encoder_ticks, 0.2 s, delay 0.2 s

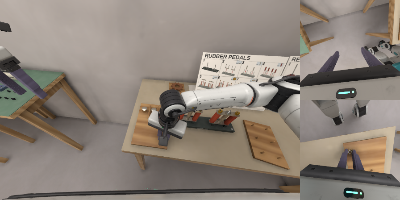R joints 81 27 -95 121 -102 86 121, 325 -65 26, 0 0 -100, 44 90 0, 19. L joints -35 114 42 91 109 -94 4, 434 453 229, 0 0 -100, -22 -98 0, 92. Torso joints 381. Base. Head -1 48. Camera 149 -1 498, 67 -1 -75, -2 -100 0
2968,2356,964,3425,891,3030,3427,19,1652,3343,2524,3081,3293,980,2092,92,381,0,0,2048,2037,2597

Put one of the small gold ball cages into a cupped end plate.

3013,2386,1017,3439,961,3069,3449,0,1652,3343,2524,3082,3293,980,2093,92,381,0,0,2048,2038,2597
